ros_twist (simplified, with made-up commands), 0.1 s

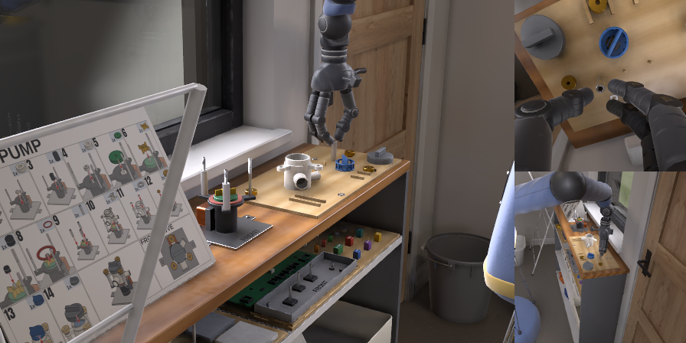R 690 -282 934, -1 0 -100, 37 93 -1, 18, tips 0 -20 176, 15 19 178, -15 20 178. Camera -175 1274 1427, 54 -78 -32, -82 -57 0

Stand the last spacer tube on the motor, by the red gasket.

twist: {linear: {x: 0.009, y: -0.002, z: -0.032}, angular: {x: 0.00, y: 0.00, z: 0.00}}
gripper: {position: 0.018}
thumb: {thumb_x: 0.000, thumb_y: 0.000, thumb_z: 0.000}
index: {index_x: 0.000, index_y: 0.000, index_z: 0.000}
middle: {middle_x: 0.000, middle_y: 0.000, middle_z: 0.000}
